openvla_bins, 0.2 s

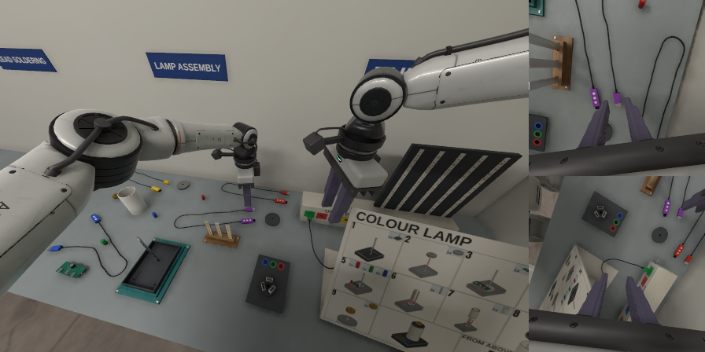R 158 81 417, 0 75 66, -10 -66 75, 36. L -62 85 650, -2 75 66, -10 -66 75, 30. Base. Head 0 41. Camera 562, 0 -75 -66

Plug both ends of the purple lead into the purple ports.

128 128 128 128 128 128 71 128 145 143 128 124 130 59 128 128 128 128 128
